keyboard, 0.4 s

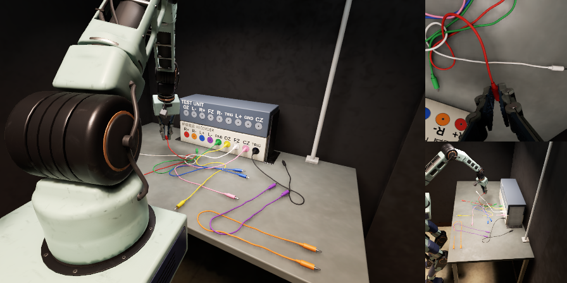R -191 344 877, -11 94 31, -94 0 -33, 10. Base. Camera 444, 1 39 92, 100 -3 0

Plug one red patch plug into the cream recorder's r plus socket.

> d25 w53 e33 x10
